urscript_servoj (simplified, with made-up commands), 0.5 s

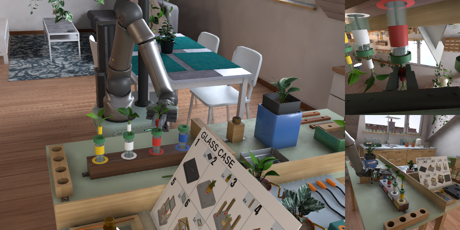R joints 3 22 27 137 -129 84 155, 553 13 162, 87 -50 1, 50 87 -1, 12. Torso joints 402. Camera 1649 -369 711, -85 34 -41, 35 93 4
servoj([0.0511, 0.3916, 0.4676, 2.3824, -2.2468, 1.4639, 2.7075])
rq_move(227)
set_torso([0.402])

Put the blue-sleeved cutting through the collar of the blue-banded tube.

servoj([0.0510, 0.3916, 0.4676, 2.3832, -2.2471, 1.4647, 2.7083])
rq_move(185)
